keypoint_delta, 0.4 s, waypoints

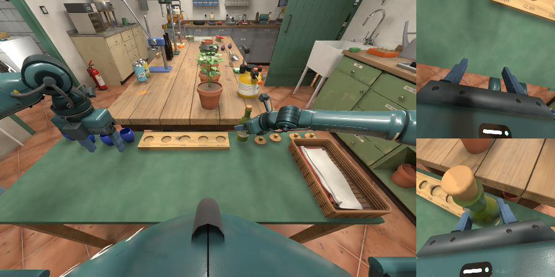R 148 385 465, -44 65 62, 82 0 58, 52. L -303 310 273, 0 100 0, 100 0 0, 78. Base. Head 0 45. Camera 1293, 0 71 71, 100 0 0

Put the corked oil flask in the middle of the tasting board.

R347486507506499505495498497 L500500500 B500500500 E501499
